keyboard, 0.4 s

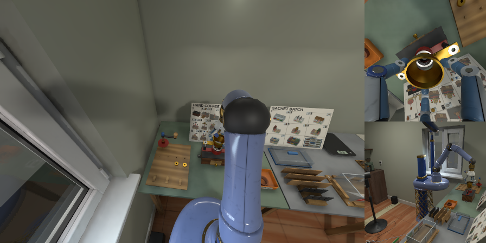R 223 584 490, 0 100 -1, -41 0 91, 72, tips 0 -45 147, 37 21 147, -38 21 146. Base. Head 0 42. Camera 784, 0 67 74, 100 0 0

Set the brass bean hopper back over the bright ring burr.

> d2 f7 w1 x15
